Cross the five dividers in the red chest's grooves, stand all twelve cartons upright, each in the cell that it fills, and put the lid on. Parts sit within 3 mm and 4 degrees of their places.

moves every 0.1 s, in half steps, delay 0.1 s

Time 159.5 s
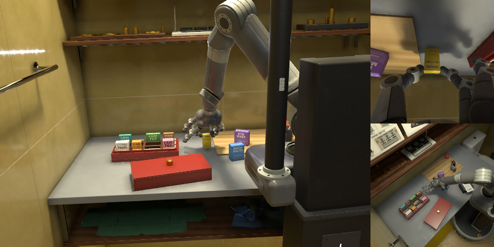C518 R518629615494581558400497494036t500469676i530601673m500527678r470601673e537499511

R499506498
hold
hold
hold
Rt500503500i500499500m500495499r500499500
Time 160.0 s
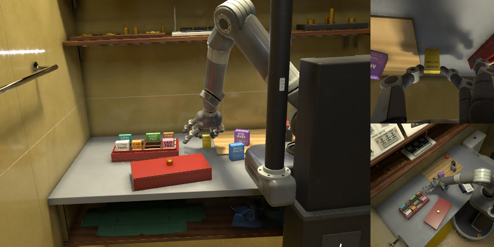C518 R518631615494581558400496494035t500469675i530601673m500527678r470601673e536499512

R500498500t500501500i500499500m500499500r500499500
Rt500499500i500501500m500501500r500501500
Rt500498500i500501500m500502500r500501500
Rt500496500m500503500
Rt500496500m500503500
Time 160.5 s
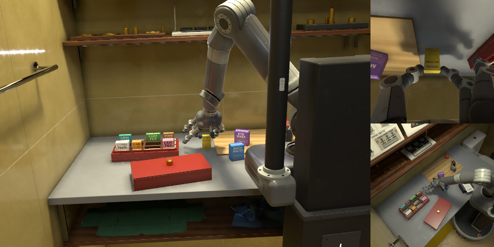C518 R518630615494581558400497494039t500467676i530602673m500530678r470602673e537499512

Ri500503498m500504500r500503498
Rt500499500i500513492r500513492
Ri500516490r500516489
Ri500516489r500516489
Ri500511491r500512491
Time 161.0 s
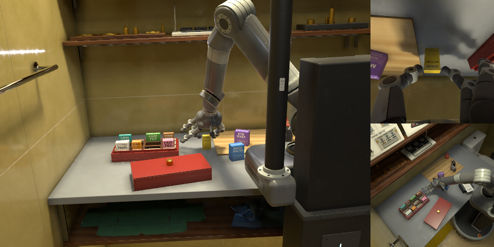C518 R518630615494581558400496494046t500464676i530615665m500534678r470614665e537499512

R502486499r500508494
R502466499t500501500i500505495m500498500r500504496
R501452502496506501500t500505500m500494500
R500450503487516500500r500501499
R498460504482524500500t500505500m500494500e529484510
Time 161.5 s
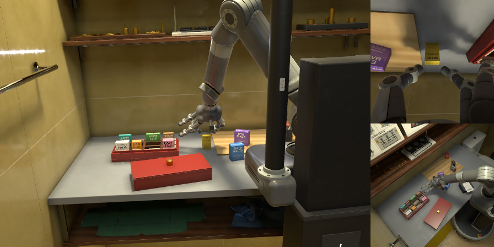C518 R518623615495583556400496497041t500466676i530619662m500531678r470621661e541496510

R497476503477528501500t500505500m500495500e519494523
R498488504477530503500t500505500m500496500e506504529
R498494504475530505500t500503499m500495498r500502498e500508531
R500498503477530506500t500509497i500502498m500485495r500499501
R500500503478530508500t500503499i500505495m500495498r500502498
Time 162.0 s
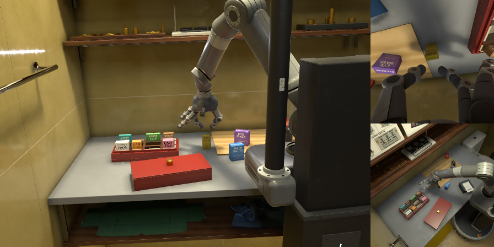C518 R518618615505593537403496525028t500472675i530619662m500523677r470622659e545495515

R501502504476528509500t500507499i500502498m500491498r500499500
R501502504478528511500t500498502i500507494m500508503r500503497
R504502505479530512500r500505496
R503502503479530512500i500508493r500505496
R503502503480528514500i500503497r500505496
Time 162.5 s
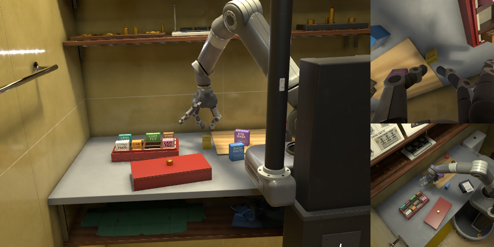C518 R519618616504599516415495552023t500475676i530623659m500522678r470622659e544498524

R503504503481528515500
R503502503481530515500t500499500
R503502503483530517500
R503504503484530518500r500502498
R505504503485530520500e512506524
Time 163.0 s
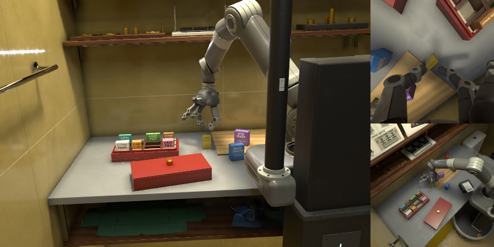C518 R519619616492600500433495574027t500474676i530624657m500524678r470623658e547501533

R504502502485528520500
R503502500486528521500
R504502502489530522500
R506504501489530522500
R504504499489530522500
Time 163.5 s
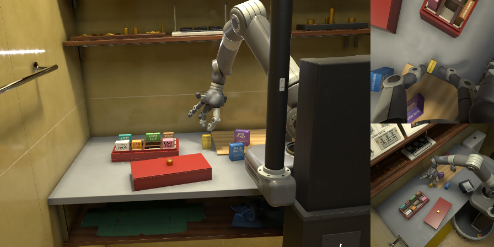C518 R519620616471596493458494591027t500474676i530624657m500524678r470623659e551501539

R506504501492530522500
R506504501493530523500
R504504499493530523500
R503504500495528522500
R503502500498524520500
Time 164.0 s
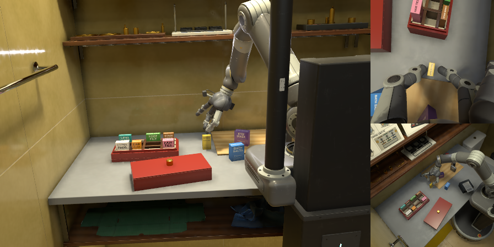C518 R520621617450587498487495599027t500474676i530624657m500524678r470623659e558499541

R503502497500518516500
R503502497500512510500
R500500500499508506500
R500500500
hold
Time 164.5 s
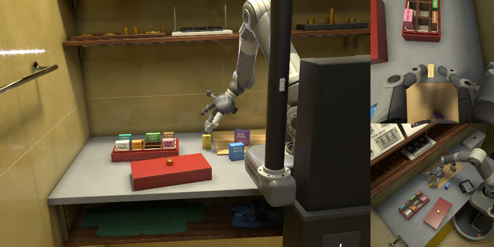C518 R520622617441581504501495600027t500474676i530624657m500524678r470623659e562498541

hold
R500502500
R500512500501498502500
R500522497
R500530497e487514516
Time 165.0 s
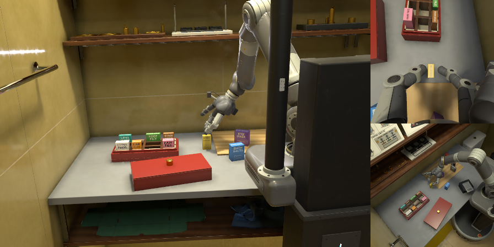C518 R520623616441581504500495600027t500474676i530624657m500524678r470623659e562498542

R499532498t500505500m500496500r500502498
R500528500m500495500
R503520500t500505500m500495500
Rt500505500m500495500
Rt500505500m500495500
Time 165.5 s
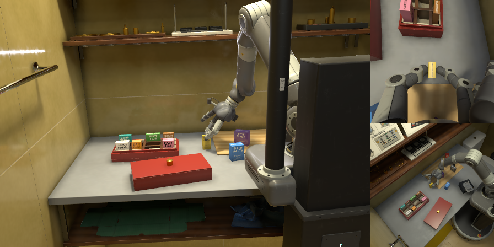C518 R520630616441581504500495600018t500478676i530624657m500519678r470622659e559502546

Rt500502500m500498500
R500500500t500503499i500499501m500495498r500502498
Rt500504498i500493506m500492497r500498502
Rr500494505
R500496500t500506498i500492506m500491497r500493506
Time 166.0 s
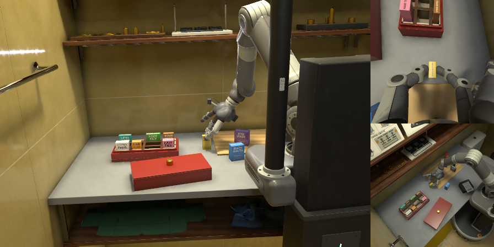C518 R520630616441581504500494600014t500480676i530621660m500517678r470620661e559502546

R500482500i500492506r500493505
R494466499i500492506
R470452498i500492505r500497502
R443444500i500492505r500494504
R423438501i500493504r500494504
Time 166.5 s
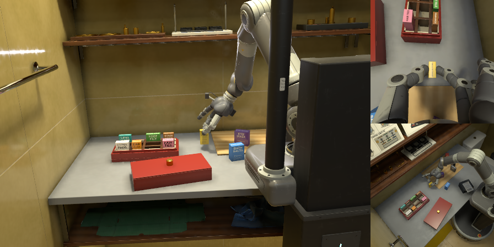C518 R516622616441580504500494600014t500481676i530609669m500517678r470612667e560499542

R413434498i500492504
R411434498
R406438499r500498501e473498470
R402456500
R393474499
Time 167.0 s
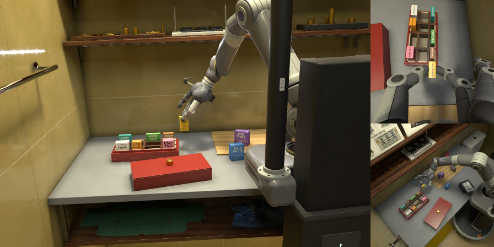C518 R491605616441581504500495600014t500481676i530600673m500517678r470606671e555496533

R391490499500502503500r500498501
R391498499
R389500500
R388500501r500498501e440540500
R388504499
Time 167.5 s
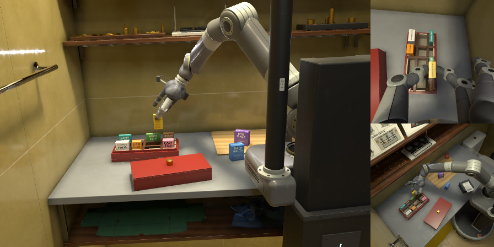C518 R461603616441580504500495600014t500481676i530600673m500517678r470604672e543503534

R395512498
R425532499r500498501
R457552501
R483552501
R497540503501502502500
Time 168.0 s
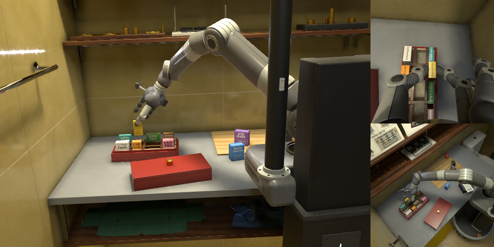C518 R440611616441580504500495600013t500481676i530600673m500517678r470601673e529515536

R503520500
R503506500
hold
hold
hold
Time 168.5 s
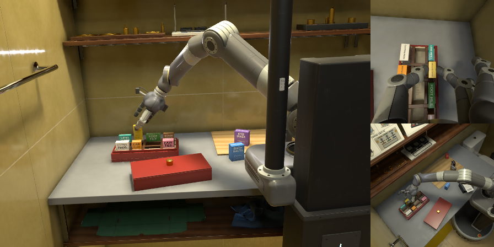C518 R440615616440580505501495600013t500481676i530600673m500517678r470601674e528517537

hold
R503498503
hold
hold
R502500499
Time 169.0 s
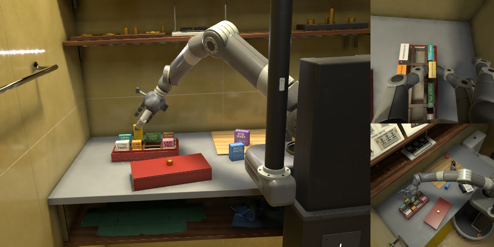C518 R440615617440580505501495600013t500481676i530600673m500517678r470601674e528517537

hold
hold
R500510500502500499500
R500520497502502499500
R500528497
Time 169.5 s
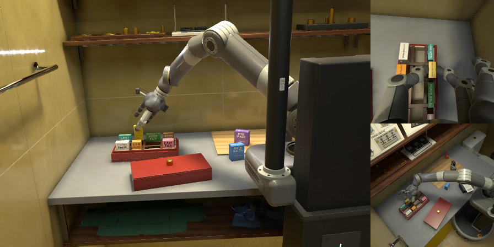C518 R440616617441580505501494600013t500481676i530600673m500517678r470601674e528517537

R502530499
R501532502
R500532500
R500524500
R502516499
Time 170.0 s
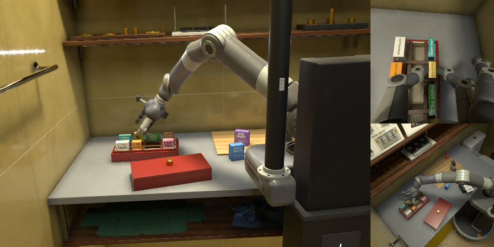C518 R440625616441580506502494600013t500481676i530600673m500517678r470601674e527520539

hold
R500502500
hold
hold
Rt500504499m500494498r500499500
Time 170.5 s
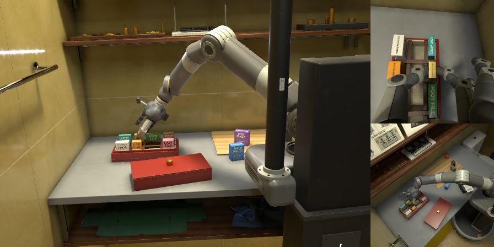C518 R440626617441580506502494600013t500481676i530600673m500517678r470601674e527521540

R502502499t500501499m500498499
Rt500499500m500501500r500501500
R500500500t500498500m500502500r500501500
Rt500497500m500503500
Rt500496500m500504500
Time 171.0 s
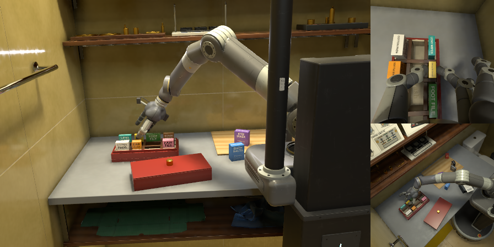C518 R440626616441580506502494600017t500479676i530600673m500519678r470601674e527521540

hold
Ri500512493r500511493
R500496500i500515491r500515490
R500480500i500515490r500516489
R504458499t500496500i500512492m500503500r500514490e505482483
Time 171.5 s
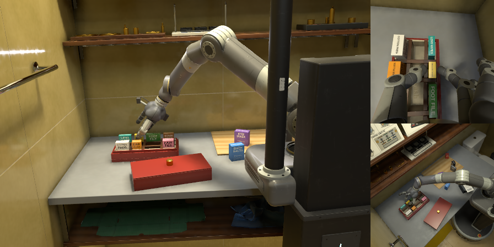C518 R440626616441580506502494600024t500476676i530611667m500523678r470612667e527521540

R528444500502502499500t500488500i500509493m500512500r500510492e518466478
R557442503500504497500t500483500i500507495m500516500e534452478
R588460506499506498500i500505496r500503497e543450486
R604484508497506497500
R612500507499506496500
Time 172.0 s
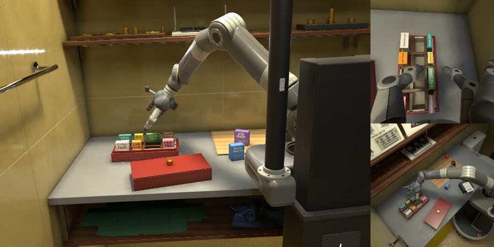C518 R455614617442581508506494600054t500461676i530624657m500538679r470624658e533511535

R612504507499506496500
R612504507498508494500
R610504506498508494500
R610504506498508494500e537474495
R612504507499508496500e533478496
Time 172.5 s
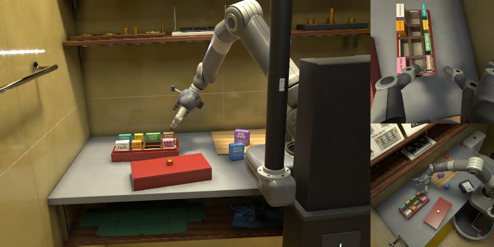C518 R485614618446583512513494599058t500458676i530625657m500539679r470624657e547501533

R610504508499506496500
R612504507498506494500
R612504507498508494500
R610504506498508494500
R609506507496508495500
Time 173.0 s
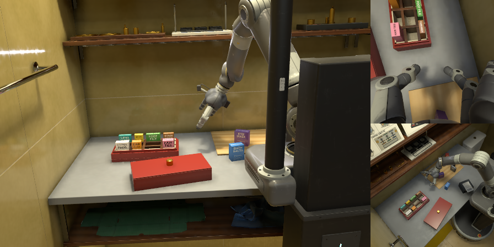C518 R516615620450585515520494598058t500458676i530625657m500539679r470624657e557495533

R610504508497508497500
R612504507499508496500e526494507
R610504506499506496500e523496507
R609504507498506494500
R610504508496508495500
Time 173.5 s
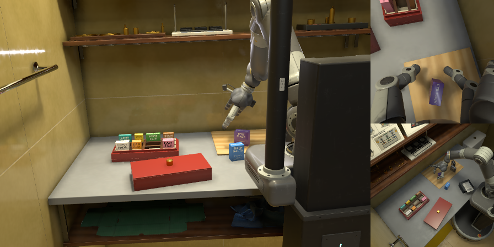C518 R546617621454587517526495596058t500458676i530625657m500539679r470624657e566493535

R610504506497508497500
R610504506499508496500
R609504507498508494500
R610504508496508495500e519510526
R610504508497508497500e521512529
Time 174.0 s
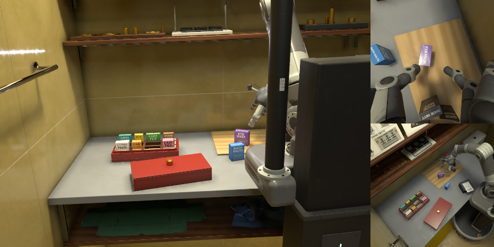C518 R577618623458589519533496594058t500458676i530625657m500539679r470624657e575493539

R609504507499508496500e527512530
R610504506499508496500e530514530
R608504505497508497500
R598504506497506497500
R585504506499506496500
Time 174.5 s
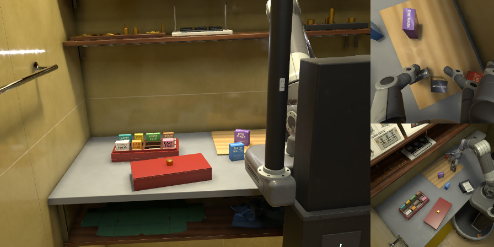C518 R607619624462590520540497592058t500458676i530625657m500539679r470624657e583497548

R561502505
R538500502499504498500
R518502500
hold
hold
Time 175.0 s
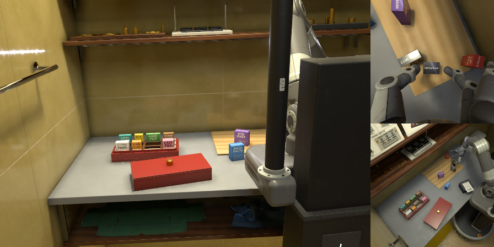C518 R619619625464591520543497590058t500458676i530625657m500539679r470624657e588500552

hold
R498510501
R497520500500500497500
R497530500
R497532500t500505500m500495500
